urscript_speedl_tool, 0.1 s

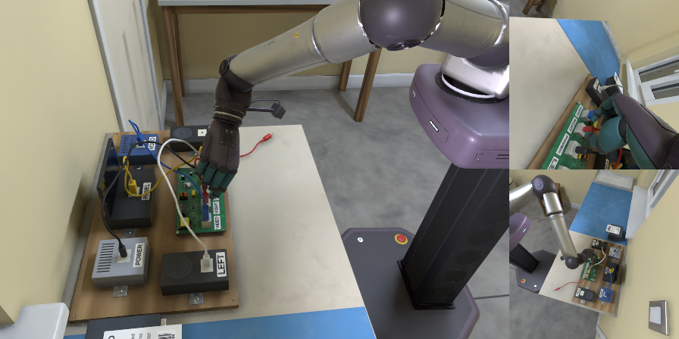R -65 574 569, -37 93 -9, 13 -5 -99, 11, tips 15 29 124, 15 65 126, 6 43 74, -11 39 67, -21 39 59. Base. Camera 656, 2 68 74, 100 -3 0

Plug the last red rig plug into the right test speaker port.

speedl(in_tool([0.139, -0.089, -0.108, 0.10, 0.55, -0.35]), a=5)
rq_move(227)
set_thumb([0.000, 0.000, 0.000])
set_index([0.000, 0.000, 0.000])
set_middle([0.000, 0.000, 0.000])
set_ring([0.000, 0.000, 0.000])
set_little([0.000, 0.000, 0.000])
set_base([0.000, 0.000, 0.00])
